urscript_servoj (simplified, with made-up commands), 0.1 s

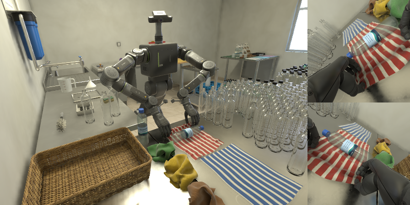R joints 65 62 -113 111 6 -42 106, 404 -265 14, 5 16 -99, 100 -9 3, 16, tips 17 39 119, 21 67 123, 4 74 123, -12 74 121, -28 77 109. L joints 71 4 -116 89 28 -69 107, 421 -66 14, 1 0 -100, -100 8 -1, 40, tips 15 -21 123, 21 -74 125, 4 -77 125, -13 -75 122, -28 -77 109. Torso joints 362. Base. Camera 1121 -834 604, -77 52 -38, 57 82 -4
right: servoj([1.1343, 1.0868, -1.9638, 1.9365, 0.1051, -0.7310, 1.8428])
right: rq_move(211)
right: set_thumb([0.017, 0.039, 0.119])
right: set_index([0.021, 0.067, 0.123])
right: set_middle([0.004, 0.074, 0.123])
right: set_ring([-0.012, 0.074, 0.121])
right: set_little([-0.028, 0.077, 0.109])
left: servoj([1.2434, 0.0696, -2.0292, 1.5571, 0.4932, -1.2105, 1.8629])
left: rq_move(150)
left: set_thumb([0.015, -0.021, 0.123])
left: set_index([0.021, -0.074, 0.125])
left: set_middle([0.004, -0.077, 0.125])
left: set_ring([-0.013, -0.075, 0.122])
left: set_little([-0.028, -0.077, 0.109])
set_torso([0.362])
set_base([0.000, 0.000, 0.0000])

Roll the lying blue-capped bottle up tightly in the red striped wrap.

right: servoj([1.1330, 1.0801, -1.9638, 1.9223, 0.1138, -0.7214, 1.8408])
right: rq_move(253)
right: set_thumb([0.017, 0.047, 0.117])
right: set_index([0.021, 0.059, 0.123])
right: set_middle([0.004, 0.066, 0.123])
right: set_ring([-0.013, 0.068, 0.122])
right: set_little([-0.028, 0.070, 0.109])
left: servoj([1.2387, 0.0690, -2.0320, 1.5434, 0.4854, -1.2028, 1.8625])
left: rq_move(241)
left: set_thumb([0.017, -0.046, 0.117])
left: set_index([0.021, -0.061, 0.123])
left: set_middle([0.004, -0.068, 0.123])
left: set_ring([-0.013, -0.071, 0.122])
left: set_little([-0.028, -0.073, 0.109])
